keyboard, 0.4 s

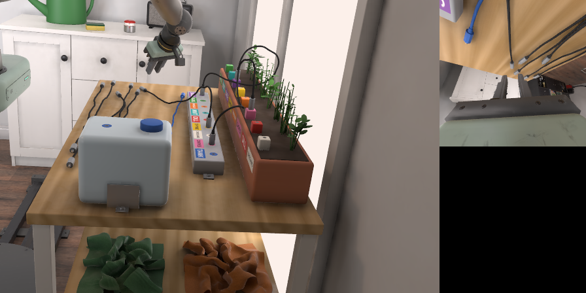R -180 376 1555, -36 79 50, -76 6 -65, 23. Base. Camera 470, 4 37 93, 100 -10 0

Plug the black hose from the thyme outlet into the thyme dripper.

> a9 f43 w22 i3 e3 j7
